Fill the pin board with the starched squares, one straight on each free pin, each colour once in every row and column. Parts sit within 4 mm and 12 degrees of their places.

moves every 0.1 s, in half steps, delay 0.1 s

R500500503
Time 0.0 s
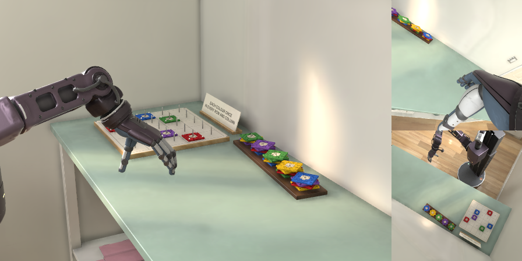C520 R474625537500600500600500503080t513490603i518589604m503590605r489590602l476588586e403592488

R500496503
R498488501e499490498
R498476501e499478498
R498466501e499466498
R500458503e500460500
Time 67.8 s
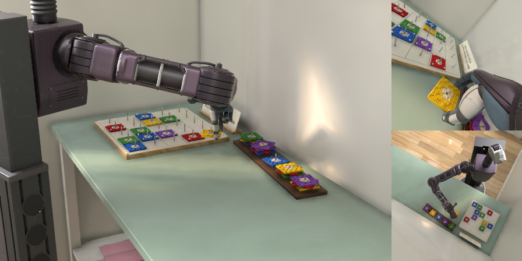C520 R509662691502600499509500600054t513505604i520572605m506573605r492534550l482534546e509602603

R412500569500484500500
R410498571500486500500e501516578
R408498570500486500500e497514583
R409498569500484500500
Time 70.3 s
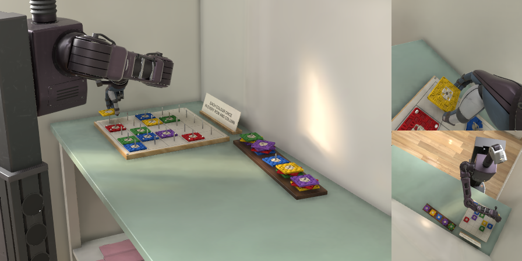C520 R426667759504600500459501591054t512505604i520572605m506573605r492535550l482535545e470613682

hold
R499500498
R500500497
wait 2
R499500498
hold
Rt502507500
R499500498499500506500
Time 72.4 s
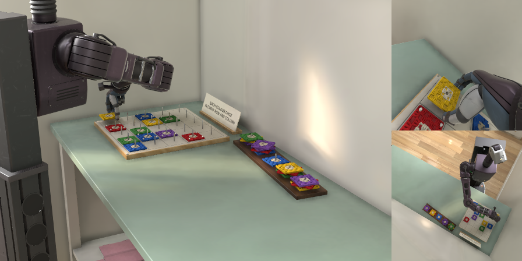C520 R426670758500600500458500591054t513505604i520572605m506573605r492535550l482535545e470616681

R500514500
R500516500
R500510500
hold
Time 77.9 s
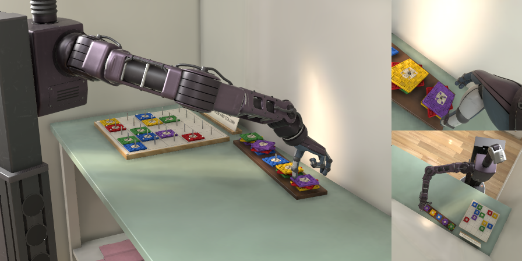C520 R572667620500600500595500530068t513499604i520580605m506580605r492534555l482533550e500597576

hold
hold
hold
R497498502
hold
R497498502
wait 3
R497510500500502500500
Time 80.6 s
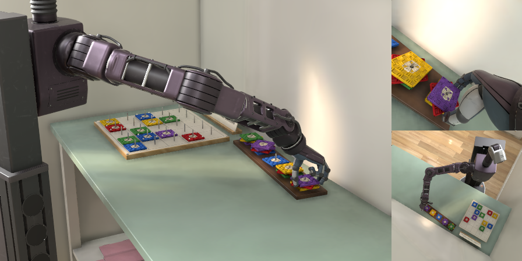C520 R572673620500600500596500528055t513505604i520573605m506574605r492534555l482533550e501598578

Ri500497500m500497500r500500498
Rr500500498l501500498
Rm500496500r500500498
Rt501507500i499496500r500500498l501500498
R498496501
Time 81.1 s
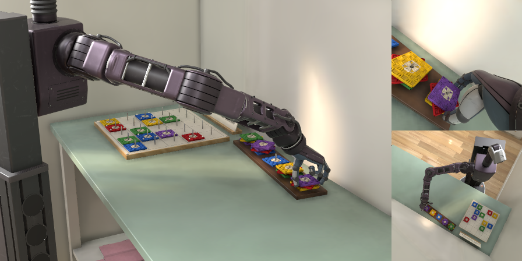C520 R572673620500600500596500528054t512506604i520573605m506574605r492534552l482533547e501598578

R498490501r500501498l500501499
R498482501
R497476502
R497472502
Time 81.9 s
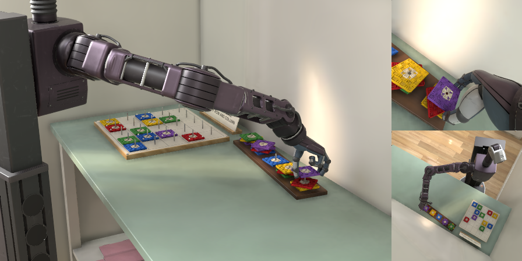C520 R571666621500600500595500530054t513506604i520573605m506573605r492535550l482534546e499595575

R437478549500478500500
R423484561500474500500
R415494567500470500500
R413498571501468502500
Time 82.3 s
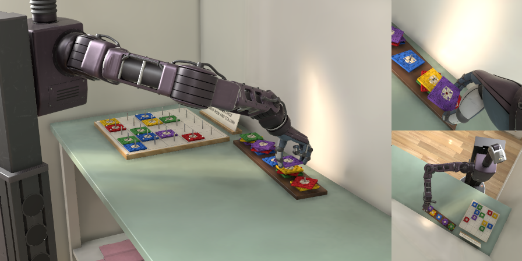C520 R557662632501600500589499545054t513506604i520573605m506573605r492535550l482534546e497593572

R412500569501468502500
R410500571500468500500
R409500572500468500500
R411500572500468503500
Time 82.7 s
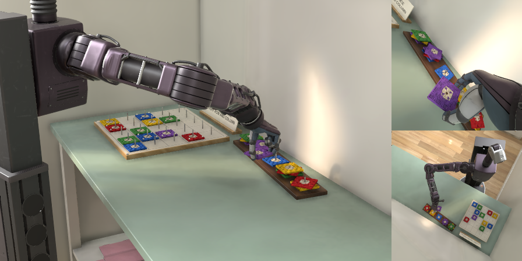C520 R539662647501600500576499565054t513506604i520573605m506573605r492535550l482534546e498595574

R411500572500466503500
R411500572500466500500e519512533
R412500569500468500500
R410498571500468500500
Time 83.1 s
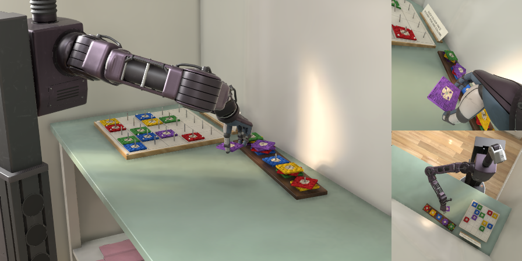C520 R521662662501600500559500581054t513506604i520573605m506573605r492535550l482534546e502598580

R410500571501468502500
R413498571501468502500
R413498571500468500500
R410498573500468500500t499507500i501497500m499497500l500500499
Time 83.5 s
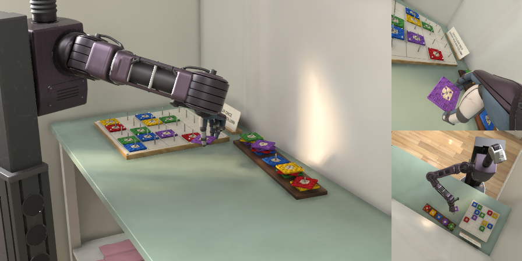C520 R503662677500600500539500592054t513506604i520573605m506573605r492535550l482534546e506604592

R410500571500468500500e515526580
R412500569500468500500e513520584
R410500571500468500500
R411498572501468502500
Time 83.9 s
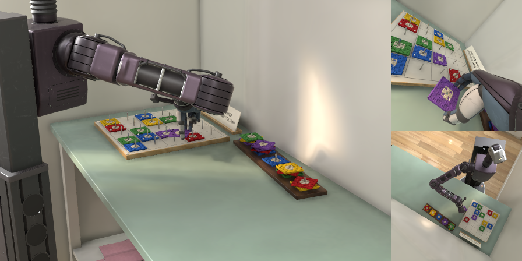C520 R485662692500600500516500599054t512506604i521573605m505574605r492535550l482534545e509609610

R410500571501468502500
R412500569500468500500
R410498571500468500500e483510600
R410500571500468500500e477504602
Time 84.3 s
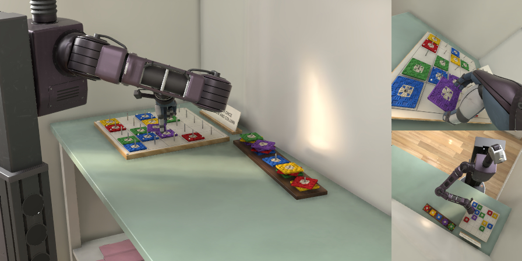C520 R467662707500600500493500600054t512506604i521573605m505574605r492535550l482534545e507613631

R410504571500468500500t501507500i499496500
R415506567501468502500
R424510559503472500500
R437512547502478499500
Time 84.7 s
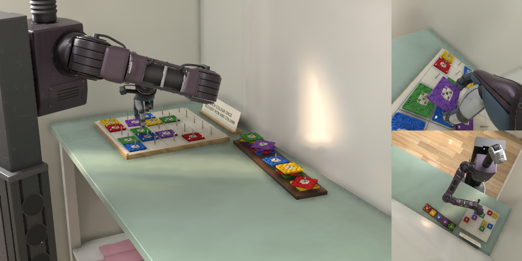C520 R449663721500600500470500595054t512506604i520573605m505574605r492535550l482534545e500614650

R454514535500484500500
R470514524500490500500
R482512513
R491508504502498499500
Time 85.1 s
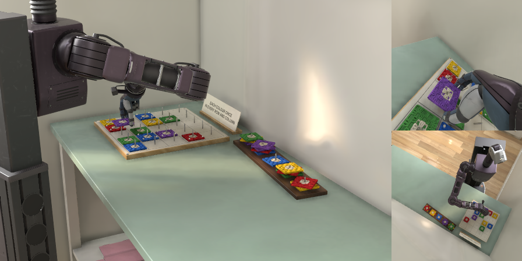C520 R441666728500600499460501592054t512506604i520573605m505574605r492535550l482534545e495616657

hold
hold
hold
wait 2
R499500498
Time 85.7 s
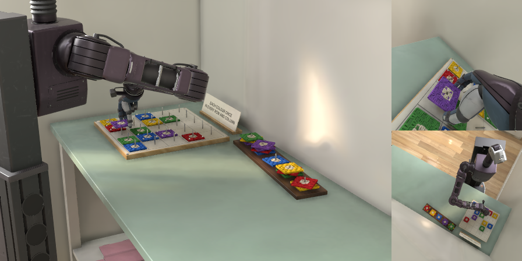C520 R440667728500600500460500592054t512506604i520573605m505574605r492535550l482534545e495616657

hold
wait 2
R497500500500498500500
R497502500
R497506500
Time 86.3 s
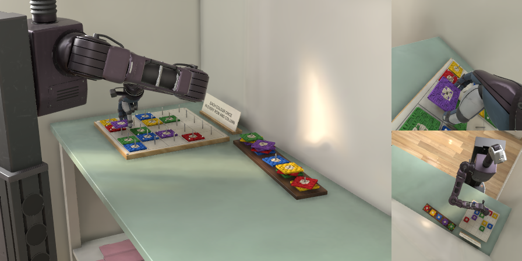C520 R440667728500600500459500591054t512506604i520573605m505574605r492535550l482534545e495616657

R497508500
R497508500
R498508501
R498510501
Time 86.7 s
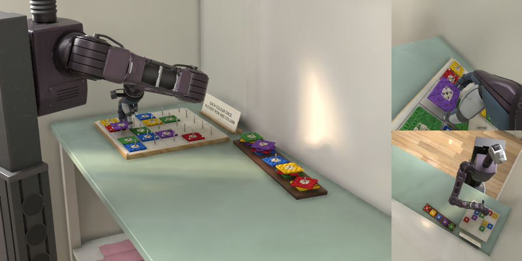C520 R440669728500600500459500591054t512506604i520573605m505574605r492535550l482534545e494617657

R497510500
hold
hold
hold
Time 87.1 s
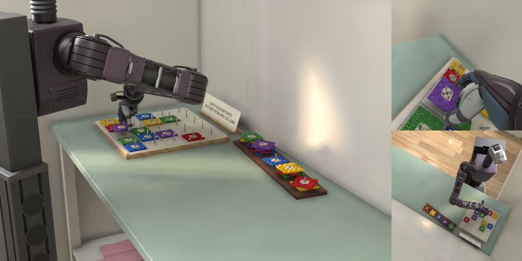C520 R440670728500600500459500591054t512506604i520573605m505574605r492535550l482534545e494618657

R500508500
R500516500
R498516501
R498508501
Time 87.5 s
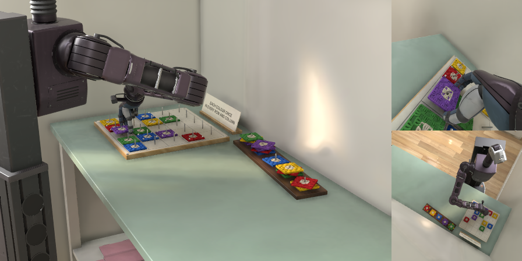C520 R441673728500600500459500591054t512506604i520573605m505574605r492535550l482534545e493620657

R497504500
hold
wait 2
R498498501t500503500i500498500m501498500
R498496501t500499500i500499500m500499500
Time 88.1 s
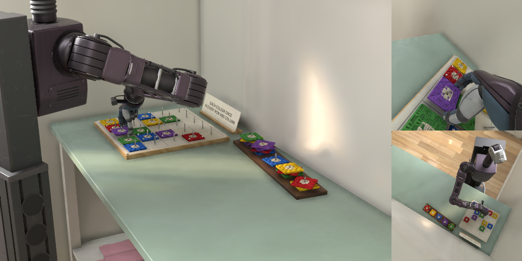C520 R440673728500600500459500591055t512506604i520573605m505574605r492535550l482534545e493620657

R497492500t500498500i500502500m500502500
R497490500t500496500i500505500m499505500
R498484501t500493500i500508500m500508500r500500501l500500501e505484504
R500478500t500494500i500505500m500505500r500500502l500499503
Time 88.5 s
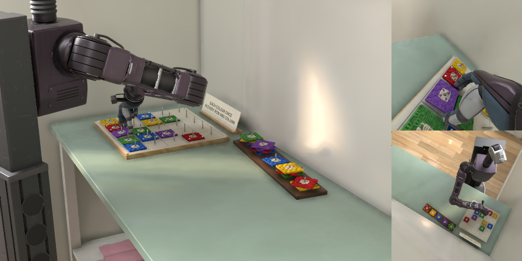C520 R440671728500600500459500591064t512502604i520578605m505578606r492535550l482534545e494618657

R497470500t500497500r500500503
R502466499l500499503
R517470493500504500500l501499502
R536480485498508501500r500500502l500500501
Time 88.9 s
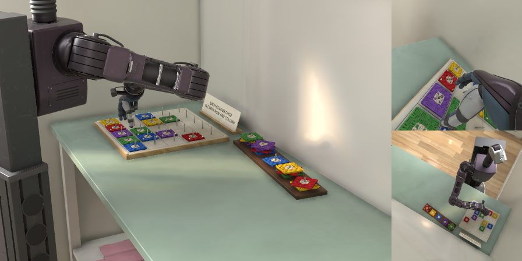C520 R442665728500600500460500592069t512498604i520580605m505581606r492535553l482533548e496615656

R562484476500514500500l500500502
R579484469500518500500
R591490465500520500500r500499501
R598496462500522500500
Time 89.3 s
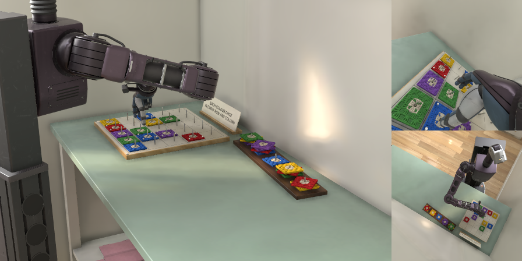C520 R457662722500600500471500596069t512498604i520580605m505581606r492535554l482533550e503612645

R600500461500524500500e531480426
R600500461500524500500r500500501
R598500462499524498500
R601500463499524498500
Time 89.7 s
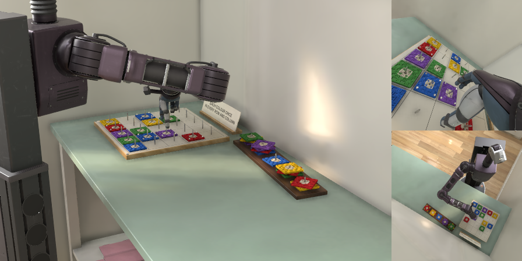C520 R479662713500600500488500599069t512498604i520580605m505581606r492534555l482533550e508608629

R601500463500524500500
R600500461500522500500
R600500461499524498500
R598498462499524498500
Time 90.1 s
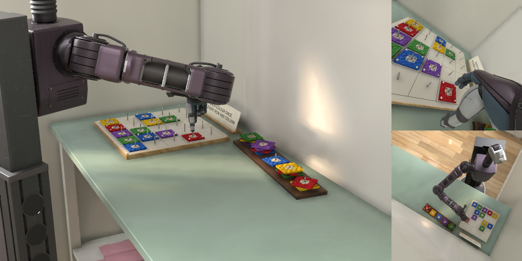C520 R500662705500600500505500600069t512498604i520580605m505581606r492534556l482533550e510606617

R598498462500522500500
R601500463500522500500e502482464
R601500463499524498500
R601498463499524498500
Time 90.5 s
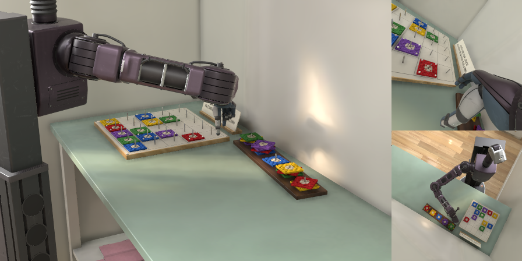C520 R522662697500600500522500598069t512498604i520580605m505581606r492534556l482533550e510603610

R598500462500524500500
R598504462500524500500
R588510465499522498500
R579512469499518498500
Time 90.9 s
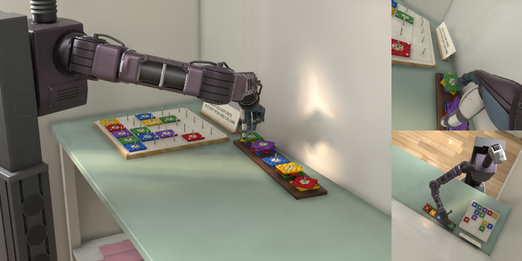C520 R542663689499600500538500593069t512498604i520580605m505581606r492534556l482533550e510603607

R558512478500514497500
R541512486500510497500
R521510492500506500500
R509508496
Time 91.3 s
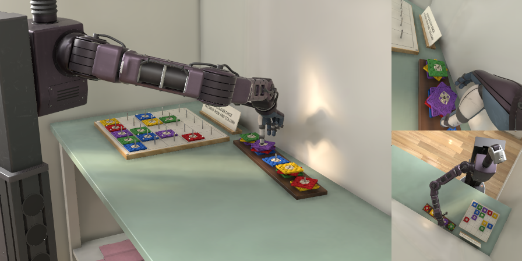C520 R552666685499600500545500589069t512498604i520580605m505581606r492534556l482533550e510604609

hold
hold
hold
hold
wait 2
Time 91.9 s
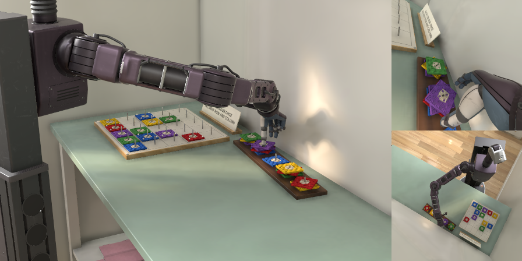C520 R553667685499600500545500589069t512498604i520580605m505581606r492534556l482533550e510605609

hold
R498512501
R500524503
R500522503
R498514501
hold
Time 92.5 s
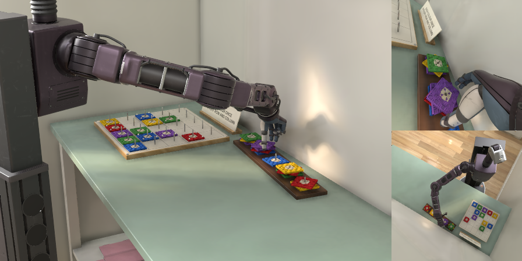C520 R553671685499600500545500589069t512498604i520580605m505581606r492534556l482533550e510607611

hold
hold
Rt501505500i500495500m500495500
R498498501
Rt500505500i500495500
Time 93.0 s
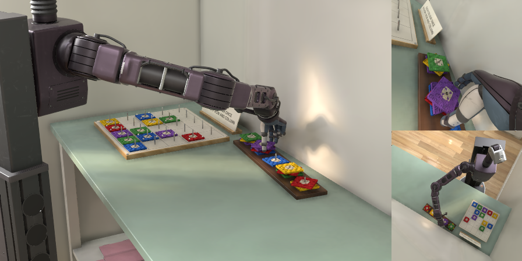C520 R553671685499600500545500589062t513502604i520576605m505577606r492534556l482533550e509607611

Rt500505500i500495500m500495500
Rt500505500i500495500m500495500
Rt500505500i500495500m500495500
Rt500502500i500499500m500500499
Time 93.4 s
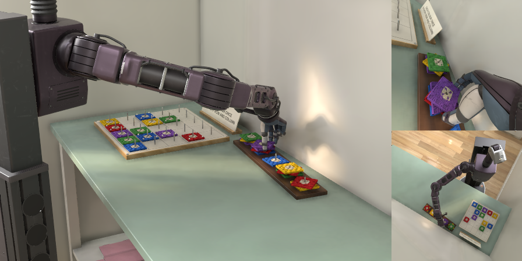C520 R553671685499600500545500589055t513505604i520572605m505573606r492534556l482533550e509607611

Rt500507500i500497500m500498499r500500498l501500498
hold
Rm500497500r500500497
Ri500496500l500500498
Rr500500498l500500498
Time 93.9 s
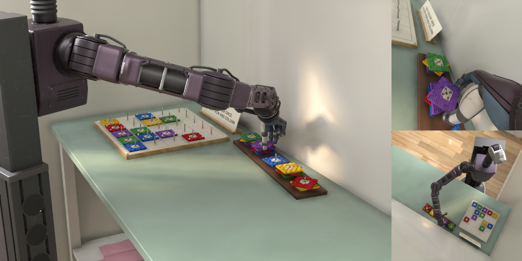C520 R553671685499600500545500589055t512505604i520572605m505573605r492534553l482533548e509607611

Rr500500498l500500498
R497496500
R497490500
R497482500t501507500i499496500r500501498l500501499e503486498
R496474501
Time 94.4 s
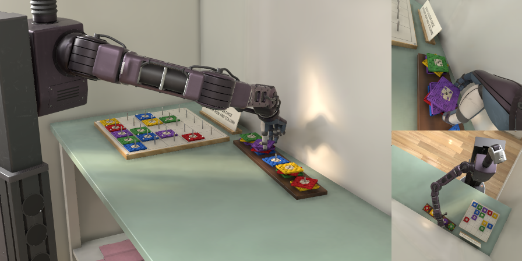C520 R553670685499600500545500589055t512505604i520572605m505573605r492534551l482533546e510606610

R490472507499504498500
R478474518499510498500
R462476529500516500500
R447476542500524500500
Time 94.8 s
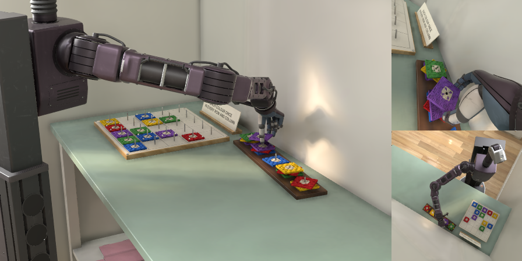C520 R549664688500600500551500586055t513505604i520572605m505573605r492535549l482534545e510603610

R436482552500530500500
R429488560500534500500
R428496561500536500500
R426498562500536500500e495514559
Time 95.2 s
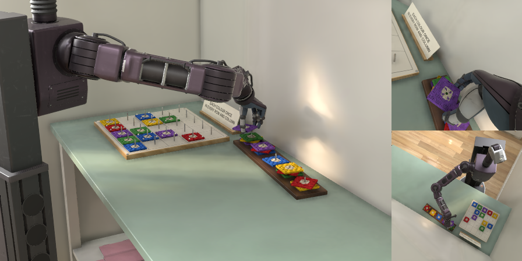C520 R536662700500600499569500572055t513505604i520572605m505573605r492535549l482534545e510604618

R425500560500536500500e492514569
R425502563500536500500e487518578
R428508558500534500500e482514582
R436510552500530500500e481500577
